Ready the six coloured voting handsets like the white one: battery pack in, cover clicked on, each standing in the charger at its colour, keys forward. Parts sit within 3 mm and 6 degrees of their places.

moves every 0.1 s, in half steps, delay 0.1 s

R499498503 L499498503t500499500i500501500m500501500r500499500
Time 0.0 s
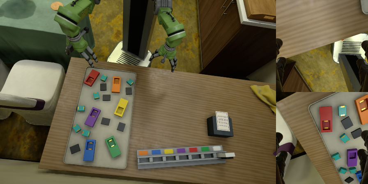C567 R442684372500600500589500455126t518426647i518574647m482574647r482426647e451647444 L555703382500600500411500545126t518574647i518426647m482426647r482574647e549666454

R488500508500502500500t500506500i500494500m500494500r500506500 L500498491500506500500t500494500i500506500m500506500r500494500
R470502517500504500500t500512500i500489500m500489500r500511500 L501498470500516500500t500488500i500512500m500512500r500488500
R445508529500508500500i500489500m500489500r500511500e475500521 L497502444500536500500t500488500i500512500m500512500r500488500
R417512540500514500500t500509499i500489499m500489499r500511499e465492533 L490506416498560501500t500491500i500511500m500511500r500489500
R400514546500520500500t500506500i500489500m500489500r500511500e458490536 L464518417497580499500t500494500i500511500m500511500r500489500e493512421
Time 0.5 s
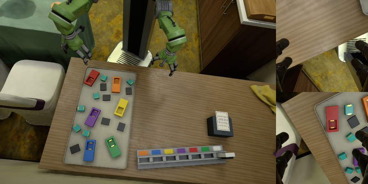C567 R428686378500600500585500448104t518440647i518559647m482559647r482441647e447647449 L554704367500600501430499572103t518560647i518441647m482441647r482559647e550667442

R393514550500524500500t500505500i500489500m500489500r500511500e456486537 L434532441497592499500t500495500i500511500m500511500r500489500e481506452
R392514553500528500500t500506500i500488500m500488500r500512500 L414540473497598499500t500495500i500511500m500511500r500489500e473516477
R393514554500528500500t500507500i500489500m500489500r500511500 L407542496496598502500t500494500i500511500m500511500r500489500e473530495
R395514554500528500500t500508500i500489500m500489500r500511500 L404546509496598502500t500493500i500511500m500511500r500489500
R393510550500530500500t500508500i500488500m500488500r500512500 L403544512498598501500t500492500i500511500m500511500r500489500
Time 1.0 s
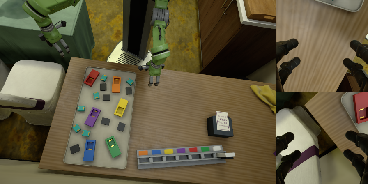C567 R403690389500600500572499430080t518449647i518545647m482545647r482455647e434648457 L533715362500600501504499600080t518552647i518456647m482456647r482544647e544672436

R393514550501528502500t500508500i500488500m500488500r500512500 L404546513498592501500t500491500i500512500m500512500r500488500
R393516550501526502500t500509500i500488500m500488500r500512500 L402550514498584501500t500491500i500512500m500512500r500488500
R398514550501524502500t500509500i500495500m500495500r500505500 L417542512498566501500t500491500i500512500m500512500r500488500
R401514548500522500500t500510500i500495500m500495500r500505500 L437528508501544502500t500490500i500505500m500505500r500494500
R416510541498516501500t500512500 L465516506501522502500t500488500i500505500m500505500r500495500
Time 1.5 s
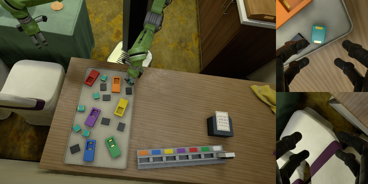C567 R374694402501600500553500415054t518462647i518532647m482532647r482468647e421648462 L510726365501600500565499576051t518538647i518471647m482471647r482528647e536679436

R440506532499510503500t500504499i500490498m500490498r500510498 L487506506t500488500
R469502519499506503500t500516496i500474492m500474492r500526492 Lt500495499i500511498m500511498r500490498
R491500509t500503500i500501500m500501500r500499500 Lt500485495i500525491m500526491r500475491
R501498502t500501501i500507502m500507502r500493502 Lt500494498i500506498m500506498r500494498
Lt500500501i500492502m500492502r500507502
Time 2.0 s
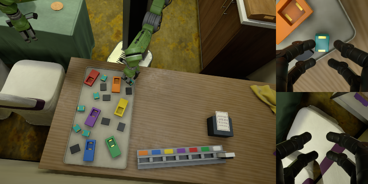C567 R366696406500600500548499413033t518473646i518523645m482523645r482477645e416648463 L508727365500600500568500574015t518520644i518489642m482489642r482511642e536679436

hold
Ri500502500m500502500r500498500
hold
R504496505 Li500499500m500499500r500502500
L504498503
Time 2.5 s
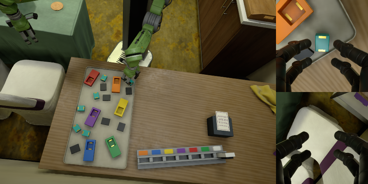C567 R366695406500600500549500413042t518471647i518529647m482529647r482471647e416648463 L508727365500600500567500574036t518526647i518474647m482474647r482525647e536679436

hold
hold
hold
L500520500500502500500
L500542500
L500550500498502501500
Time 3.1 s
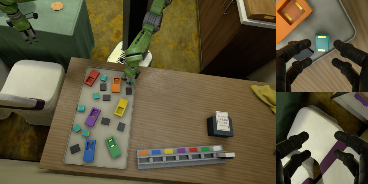C567 R366695406500600500549500413042t518471647i518529647m482529647r482471647e416648463 L508730365500600500568499573036t518526647i518474647m482474647r482526647e536681436

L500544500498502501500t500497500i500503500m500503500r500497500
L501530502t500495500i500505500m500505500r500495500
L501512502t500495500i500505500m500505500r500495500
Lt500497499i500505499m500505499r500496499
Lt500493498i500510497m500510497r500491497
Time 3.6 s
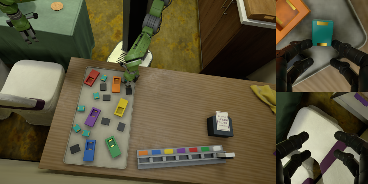C567 R366695406500600500549500413042t518471647i518529647m482529647r482471647e417648463 L508738365500600500569500573026t518521647i518479647m482479647r482521646e536683437

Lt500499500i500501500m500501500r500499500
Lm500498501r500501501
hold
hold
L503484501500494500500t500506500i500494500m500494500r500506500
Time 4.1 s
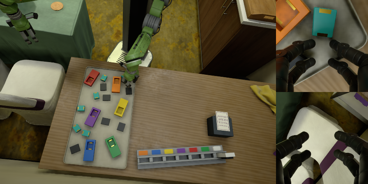C567 R366695406500600500549500413042t518471647i518529647m482529647r482471647e416648463 L508738365500600500569500573024t518520646i518481646m482480647r482520646e536684437

L502470504500484500500t500511500i500488500m500489500r500511500
L498462505500458500500t500511500m500489500r500511500
L495466509500432500500i500492500
L489474514501416502500
L483484520501410502500
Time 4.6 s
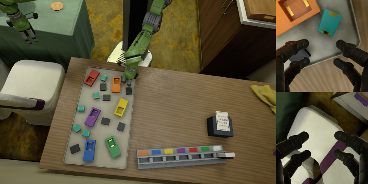C567 R366695406500600500549500413042t518471647i518529647m482529647r482471647e416648463 L507731366500600499537500593047t518531647i518469647m482469647r482531647e536679438

L481492520500408500500
L479498521500410500500
L480502523501412502500
L480504523501418502500
L483504520500434500500
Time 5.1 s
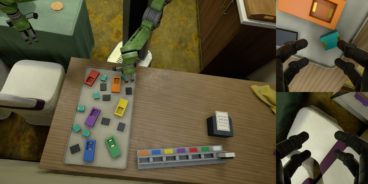C567 R366695406500600500549500413042t518471647i518529647m482529647r482471647e416648463 L502730371500600500457500590048t518532647i518468647m482468647r482532647e535675441

L486504518500456500500
L492502511501478502500
hold
L502498499500500500500
hold
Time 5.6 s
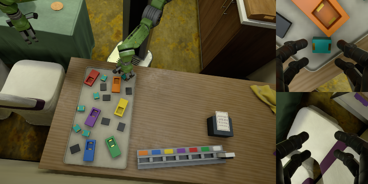C567 R366695406500600500549500413042t518471647i518529647m482529647r482471647e416648463 L499731374500600500434500575048t518532647i518468647m482468647r482532647e535674442

L503502501
L504514503
L504526503t500498500i500502500m500502500r500498500
L503530501t500496499i500505499m500506499r500495499
L503528501t500498500i500502500m500502500r500498500
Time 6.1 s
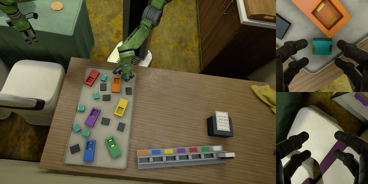C567 R366695407500600500549500413042t518471647i518529647m482529647r482471647e416648463 L499735374500600500434500575046t518531647i518469647m482469647r482531647e535676442

L503520501t500495500i500505500m500505500r500495500
L501508502m500504500r500496500
Lt500498500i500501500m500501500r500499500
Lt500497499i500505499m500505499r500495499
Lt500494498i500511497m500510497r500490497
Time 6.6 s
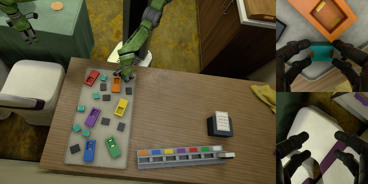C567 R366695406500600500549500413042t518471647i518529647m482529647r482471647e416648463 L499738374500600500434500575038t518527647i518472647m482473647r482527646e535677443

Lt500492497i500514496m500514496r500487496
Lt500492498m500512497r500488497
Lt500495499i500508498m500506498r500493498
L503496501m500502499r500499500
L503480501t500493499m500501500r500504502
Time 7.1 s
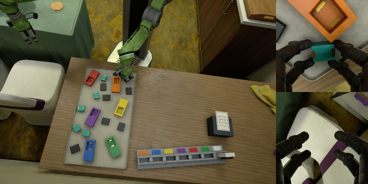C567 R366695406500600500549500413042t518471647i518529647m482529647r482471647e416648463 L499738374500600500434500575035t519527646i518475646m482479645r482519644e535677443

L499460498500506500500t500493498m500502500r500503501
L487448491500532500500
L471450481500562500500t499493498i500508498m500507498r500493498
L456472470500580500500t500504502i500495502m500496501r500503501
L451498468502584499500t500505502
